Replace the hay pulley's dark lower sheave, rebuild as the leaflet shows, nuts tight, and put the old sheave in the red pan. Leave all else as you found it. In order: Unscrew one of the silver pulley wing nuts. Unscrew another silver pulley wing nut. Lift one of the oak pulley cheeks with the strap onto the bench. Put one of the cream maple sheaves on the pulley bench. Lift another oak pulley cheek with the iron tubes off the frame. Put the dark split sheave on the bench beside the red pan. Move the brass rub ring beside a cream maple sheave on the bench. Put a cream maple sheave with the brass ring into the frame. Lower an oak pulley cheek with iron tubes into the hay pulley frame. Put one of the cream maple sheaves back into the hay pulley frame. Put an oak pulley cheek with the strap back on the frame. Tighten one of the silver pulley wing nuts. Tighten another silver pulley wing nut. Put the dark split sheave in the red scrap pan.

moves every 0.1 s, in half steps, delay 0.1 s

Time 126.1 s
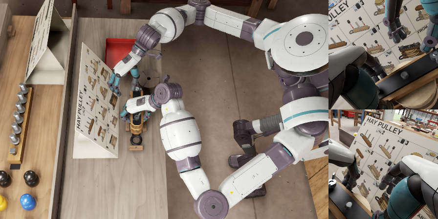C559 R486842478501594466410486458050t523523653i533593654m509593654e572837595 L501852447500600500600500505049t521476653i534407655m509407654e572833348

hold
R499500510t497500500
R499500518t496500500
R502500521
R503502520t492496500
R502504516t490493500
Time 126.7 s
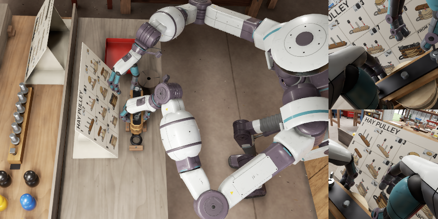C559 R487842480501594466410485458044t527529653i533593654m509593654e573837597 L501852447500600500600500505049t522476653i534407655m509407654e572833348

R500504511t489491500
Rt488490500
Rt487488500
Rt486488500
R502504513t485487500
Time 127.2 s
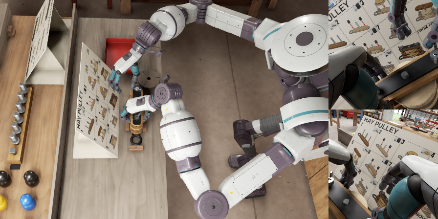C559 R487842481501594465410486459045t526528653i533593654m509593654e574836597 L501852447500600500600500505049t522476653i534407655m509407654e572833348

R508506518t485486500
R508506518t484485500 L500500500500500500500
Rt484484500
Rt483482500
R500508511t483481499
